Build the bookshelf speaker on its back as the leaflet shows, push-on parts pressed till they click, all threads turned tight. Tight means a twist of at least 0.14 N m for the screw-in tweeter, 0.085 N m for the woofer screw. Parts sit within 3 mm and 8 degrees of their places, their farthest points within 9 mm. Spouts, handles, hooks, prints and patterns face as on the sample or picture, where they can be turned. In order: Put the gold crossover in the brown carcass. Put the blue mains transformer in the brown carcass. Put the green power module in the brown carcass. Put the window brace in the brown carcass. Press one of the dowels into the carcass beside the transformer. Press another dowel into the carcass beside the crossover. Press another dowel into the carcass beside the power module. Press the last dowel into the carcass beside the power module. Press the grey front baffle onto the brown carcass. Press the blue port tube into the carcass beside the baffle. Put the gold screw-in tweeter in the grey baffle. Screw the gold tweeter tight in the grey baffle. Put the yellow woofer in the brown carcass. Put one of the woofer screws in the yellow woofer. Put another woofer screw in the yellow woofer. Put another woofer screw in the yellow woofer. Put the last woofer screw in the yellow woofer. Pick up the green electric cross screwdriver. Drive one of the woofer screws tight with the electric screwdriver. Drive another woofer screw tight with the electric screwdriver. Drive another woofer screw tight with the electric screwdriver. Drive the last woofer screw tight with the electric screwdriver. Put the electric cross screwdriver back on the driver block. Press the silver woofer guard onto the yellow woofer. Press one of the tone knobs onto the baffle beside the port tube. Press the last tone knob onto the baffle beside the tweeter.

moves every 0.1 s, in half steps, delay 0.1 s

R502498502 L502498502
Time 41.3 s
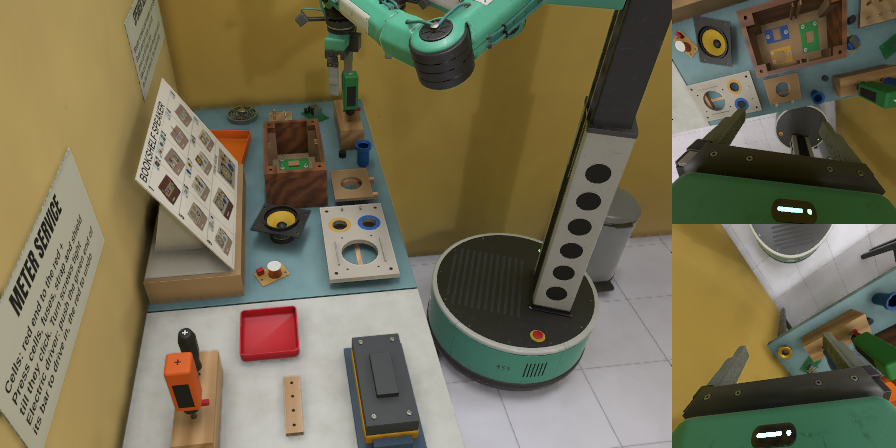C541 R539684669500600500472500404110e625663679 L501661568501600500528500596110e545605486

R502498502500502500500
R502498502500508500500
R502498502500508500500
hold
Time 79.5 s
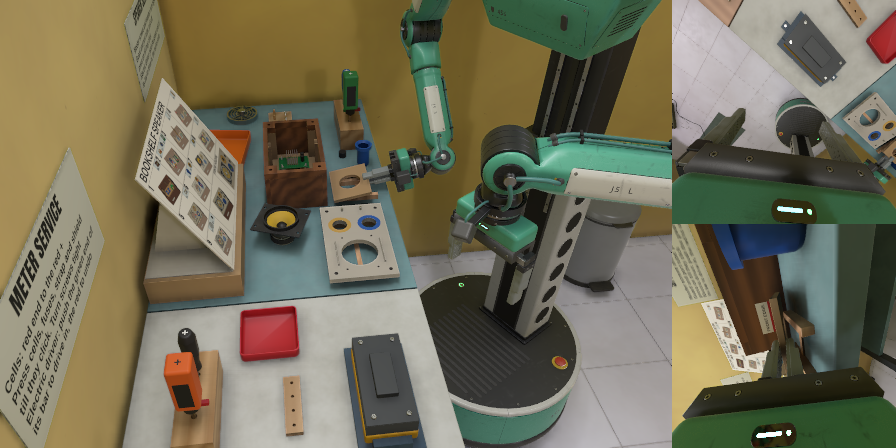C541 R514732567403520488520598503008e555653636 L556661405501600500439500579110e647605392

R502480502502498500500e488492509
R502462500505496497500
R502440502518490490500
R503426503531484481500
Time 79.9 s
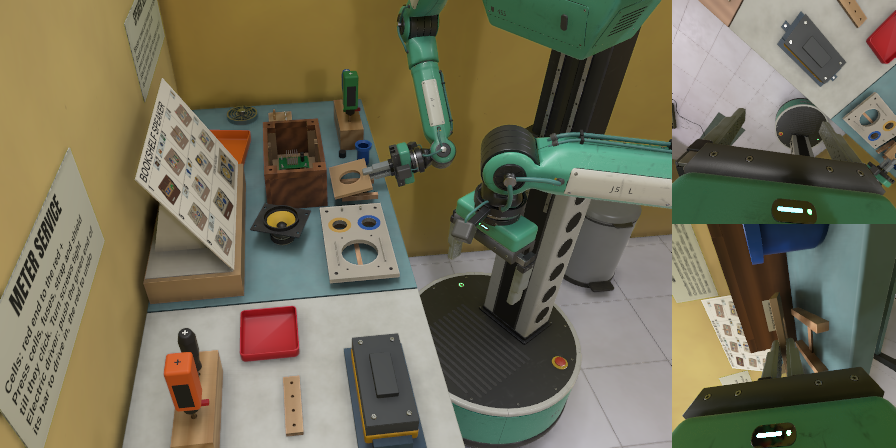C541 R514726567404524487523597507008e553651639 L556661405501600500439500579110e647605392

R503424505536480476500
R506430507538478475500
R506436507539476473500e440438542
R502440508540476469500
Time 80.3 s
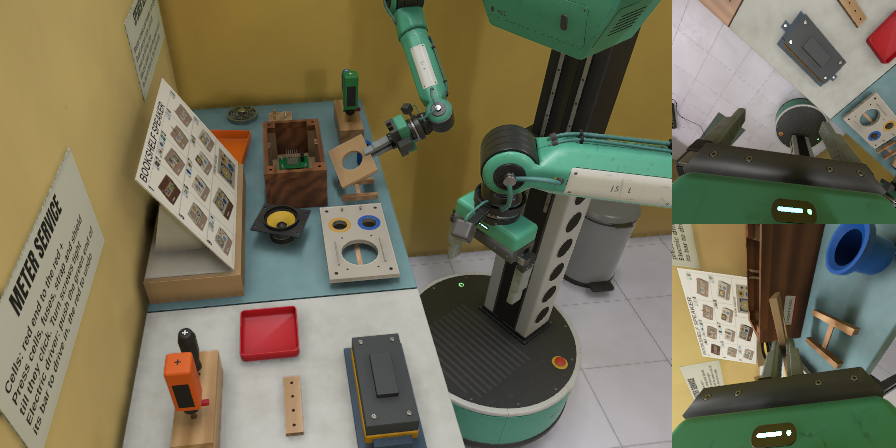C541 R515710568413546482537585538008e544638652 L556661405501600500439500579110e647605392

R496444511538476467500
R493448514536474467500
R487454515534474468500
R483460514530476469500
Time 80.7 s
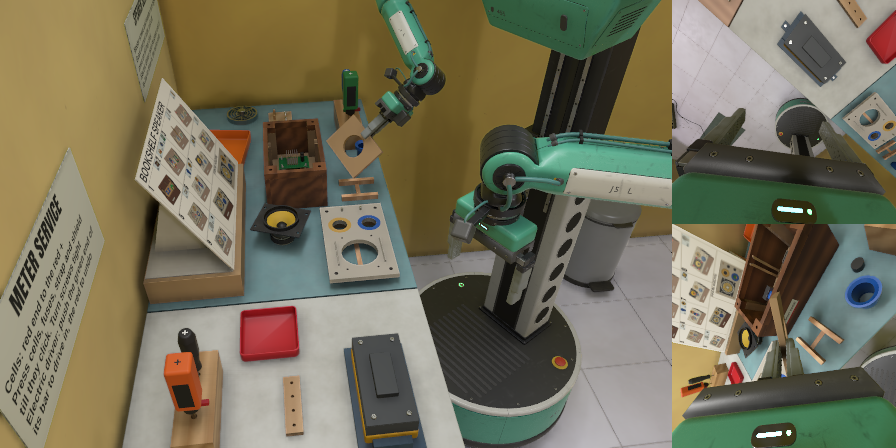C541 R514699571431571484545558568008e529622659 L555661405501600500439500579110e647605392

R477464515526476472500
R469468515523476472500
R463470516521478473500
R458472515517478474500
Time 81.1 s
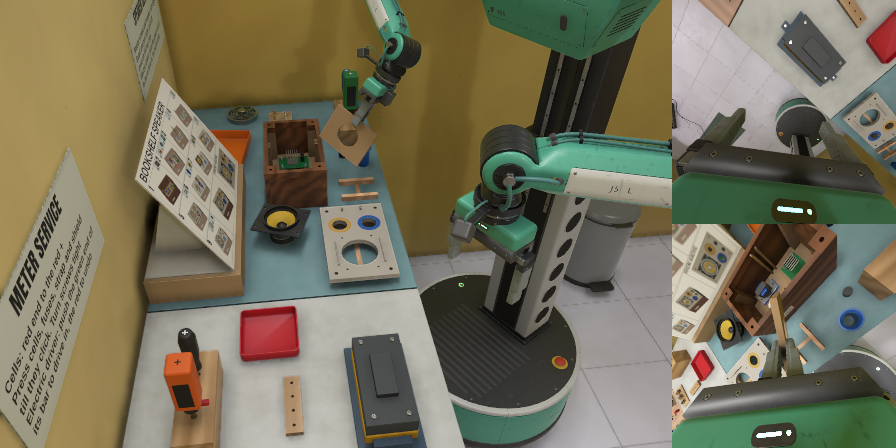C541 R507691574451587489541533585008e515606660 L555661405501600500439500579110e647605392

R454474516515476474500
R449476518513476477500
R444480516512476479500
R440482515510476479500
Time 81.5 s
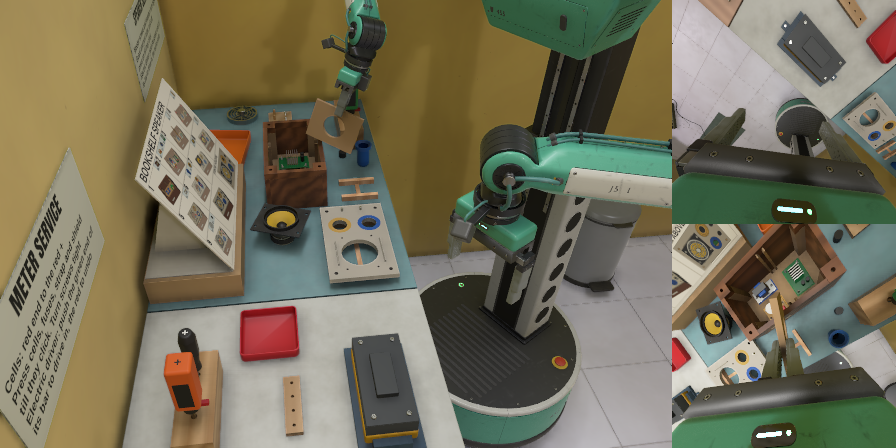C541 R496686577470595493529516594008e506588661 L555661405501600500439500579110e647605392

R438482514508478482500
R439486513509478484500
R439490513507476484500
R439492513505476487500
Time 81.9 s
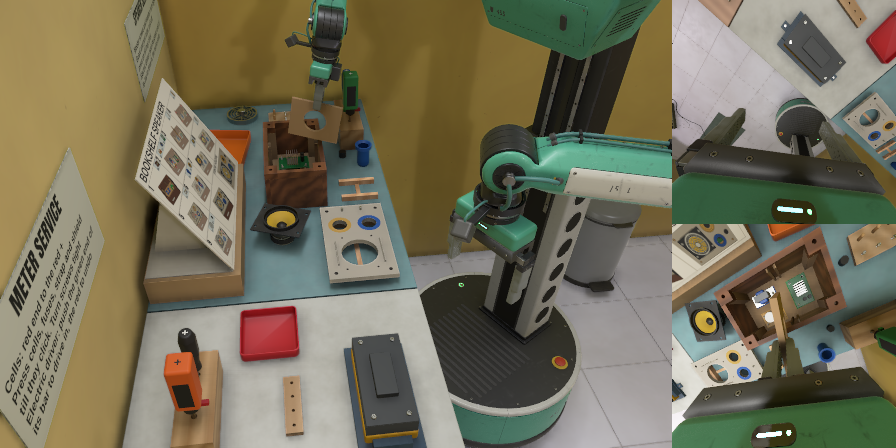C541 R482683580485599496513506599008e504580660 L555661405501600500439500579110e648605392

R438496514505474487500
R441502511507474486500
R457510510506478489500
R475514506505482493500
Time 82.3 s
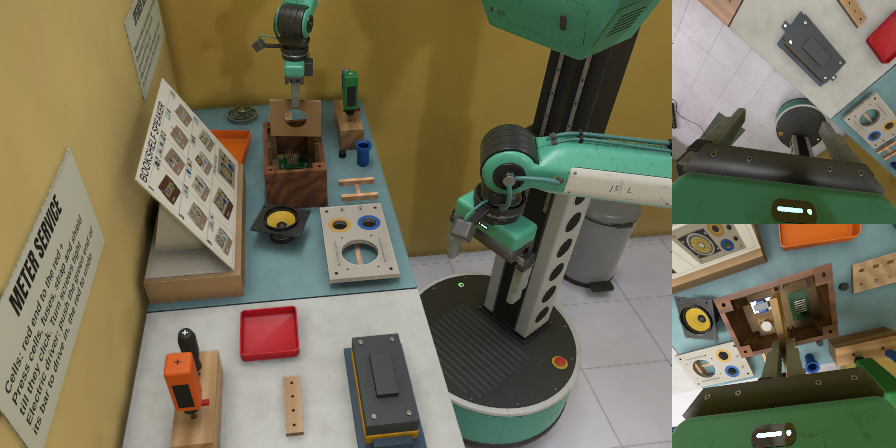C541 R468683582496600498495501600008e502583659 L555661405501600500439500579110e648605392

R490508502503490497500
R500500502502496500500
hold
hold
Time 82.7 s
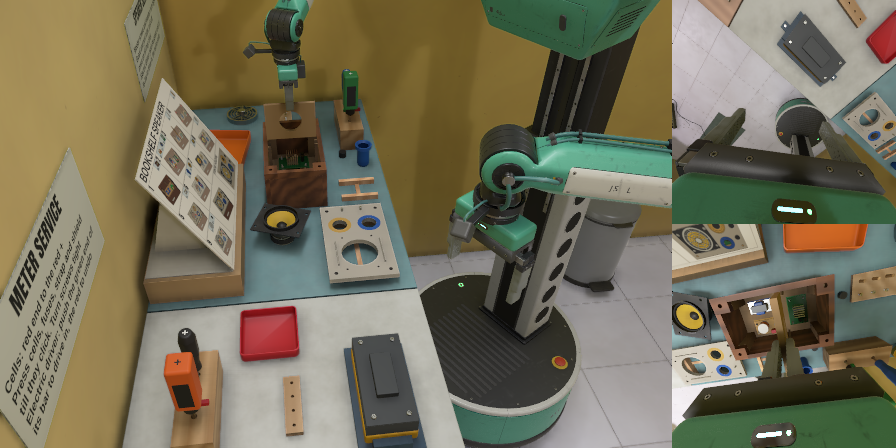C541 R465685583499600500489500599008e502587657 L555661405501600500439500579110e648605392

R504508499
R502518500
R502516502
R502508502
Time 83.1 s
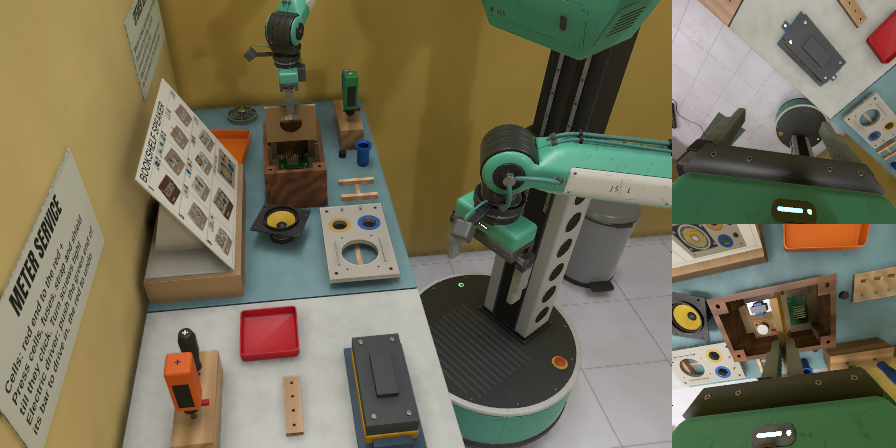C541 R465687583499600500488500599008e502588657 L555661405501600500439500579110e648605392

R504506501
R504510501
hold
hold
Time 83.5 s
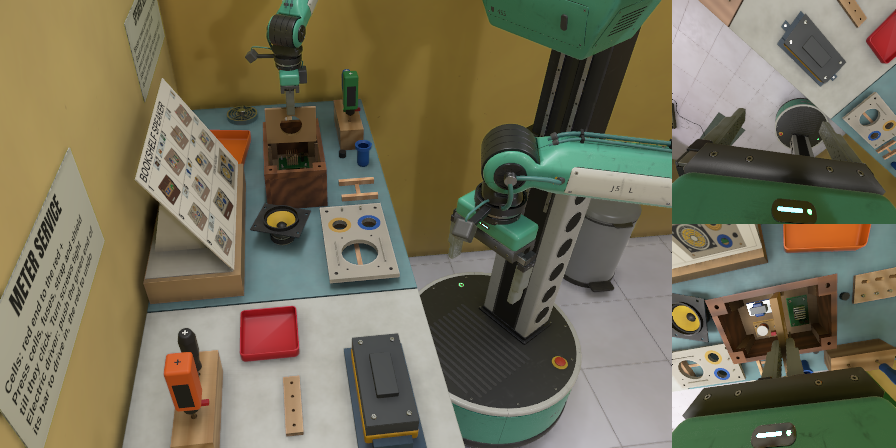C541 R466688583497600500489500599008e502589657 L556661405501600500439500579110e648605392

hold
hold
R502500502
R502494502
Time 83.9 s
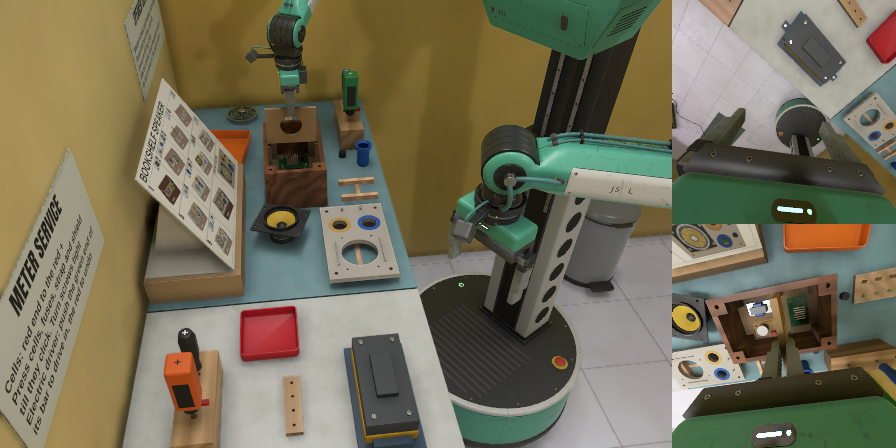C541 R466688583498600500489500599008e502589657 L556661405501600500439500579110e647605392

R502492502
R504494501500500498500
R504498501
R504502501
